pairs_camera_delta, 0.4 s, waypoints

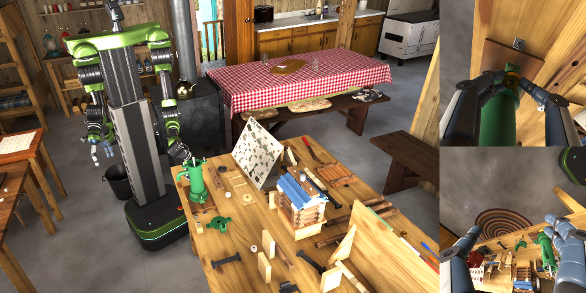R -567 62 1504, 23 92 31, 16 -35 92, 106, tips 0 -62 145, 12 61 146, -12 61 146. L -147 187 1787, 14 89 44, 84 -34 43, 19, tips 0 18 144, 12 -20 146, -12 -17 146. Base. Camera 1190, -7 -84 -54

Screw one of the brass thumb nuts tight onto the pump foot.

R: position x=+0 y=+0 z=+0 rotation rx=-0.1 ry=+0.0 rz=+0.0 thumb thumb_x=+0 thumb_y=-1 thumb_z=+0 index index_x=+0 index_y=+0 index_z=+0 middle middle_x=+0 middle_y=+0 middle_z=+0 | L: position x=+1 y=+0 z=+0 rotation rx=+1.4 ry=+17.9 rz=+11.6 grip=-16 thumb thumb_x=+0 thumb_y=-19 thumb_z=-9 index index_x=+0 index_y=+20 index_z=-7 middle middle_x=+0 middle_y=+16 middle_z=-6 | base forward=+0 left=+0 turn_left=+0.0
